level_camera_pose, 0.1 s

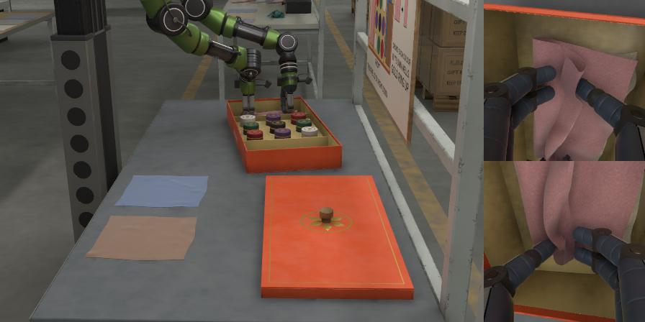R 6 640 2279, -3 98 20, 12 20 -97, 17, tips 0 -18 146, 12 17 147, -12 16 146. L 155 640 2296, -2 98 20, 11 20 -97, 17, tips 0 18 145, 12 -17 147, -12 -17 146. Base. Camera 1480, -1 34 94, 100 2 0
R502660820497598520512520403017t500500500i500500500m500500500 L539660824498598520511520403017t500500500i500500500m500500500 B500500500

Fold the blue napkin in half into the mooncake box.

R502659820498599516512516402024t500496500i500504500m500504500 L539658824498599517511517402024t500504500i500496500m500496500
